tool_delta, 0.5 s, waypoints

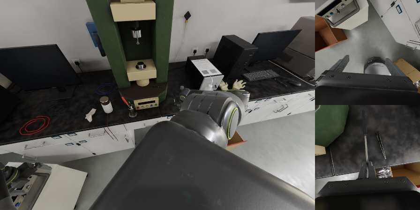R 185 709 580, -3 94 33, 99 -1 12, 5. L -620 663 47, 0 100 0, 55 0 84, 110. Camera 786, 0 78 63, 100 0 0

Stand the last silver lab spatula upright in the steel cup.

R536395345493455551495 L500500500500500500500
